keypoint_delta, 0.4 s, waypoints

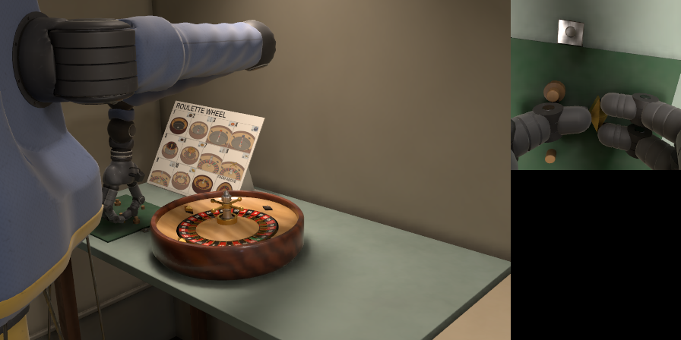R -402 698 1705, -7 99 -9, -63 -12 -77, 7, tips 0 -16 158, 15 13 160, -15 13 160. Base. Camera 716, -1 31 95, 100 3 0

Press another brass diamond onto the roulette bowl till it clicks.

R599411440496500496503502506t500502499i500497498m500497498 B500500500
